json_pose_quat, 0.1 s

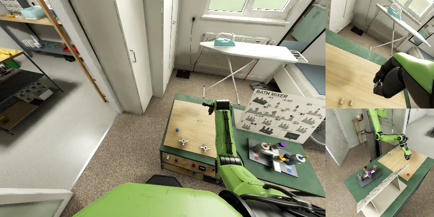R 603 -297 97, 0 0 -100, 91 -41 0, 7, tips 15 34 125, 25 54 126, 6 57 125, -10 42 57. Base. Camera 124 6 734, 60 5 -80, 9 -100 0
{"arm": {"position": [0.603, -0.297, 0.097], "rotation": [0.000, -0.839, -0.544, -0.002], "gripper": 0.007, "thumb": [0.015, 0.034, 0.125], "index": [0.025, 0.054, 0.126], "middle": [0.006, 0.057, 0.125], "ring": [-0.010, 0.042, 0.057]}, "base": [0.000, 0.000, 0.000]}

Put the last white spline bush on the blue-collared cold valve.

{"arm": {"position": [0.598, -0.349, 0.114], "rotation": [0.001, -0.882, -0.471, -0.001], "gripper": 0.000, "thumb": [0.016, 0.043, 0.122], "index": [0.023, 0.049, 0.124], "middle": [0.006, 0.054, 0.124]}}
